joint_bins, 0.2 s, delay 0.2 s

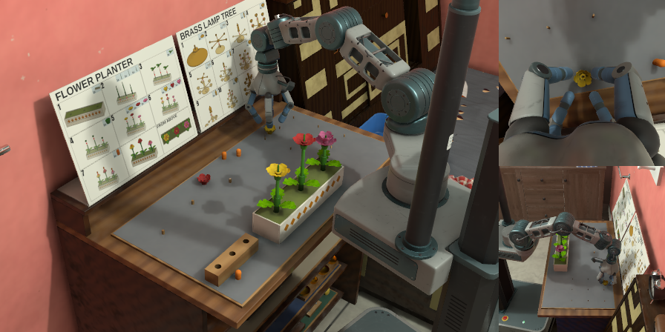R joints 43 -43 60 60 -1 66 -43, 666 -105 63, -11 1 -99, 71 70 -7, 50, tips 0 -34 157, 35 0 158, 0 35 158, -35 0 158. Torso joints 585. Camera -588 1130 1089, 61 -56 -57, -67 -74 1

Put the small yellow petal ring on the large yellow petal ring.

127 131 127 132 124 125 152 80 128 128 128 128 128 128 128 128 128 128 128 128 128
